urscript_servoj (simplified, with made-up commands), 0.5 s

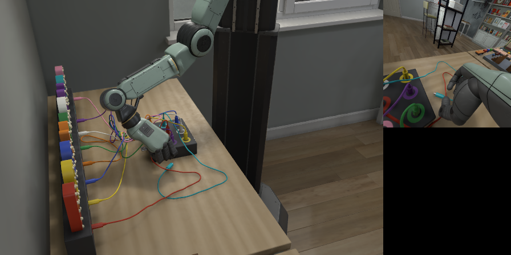R joints 39 24 51 28 -101 -104, 440 -189 61, -30 6 -95, 34 94 -4, 10, tips 23 36 129, 23 78 131, 8 52 90, -14 49 80. Torso joints 827. Base. Camera 1432 187 840, -82 -22 -53, -26 97 -1
servoj([0.6791, 0.4176, 0.8873, 0.4868, -1.7607, -1.8120])
rq_move(232)
set_thumb([0.023, 0.036, 0.129])
set_index([0.023, 0.078, 0.131])
set_middle([0.008, 0.052, 0.090])
set_ring([-0.014, 0.049, 0.080])
set_torso([0.827])
set_base([0.000, 0.000, 0.0000])

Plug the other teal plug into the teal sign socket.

servoj([0.6852, 0.4564, 0.7312, 0.4925, -1.6644, -1.9680])
set_index([0.023, 0.077, 0.131])
set_ring([-0.014, 0.049, 0.081])
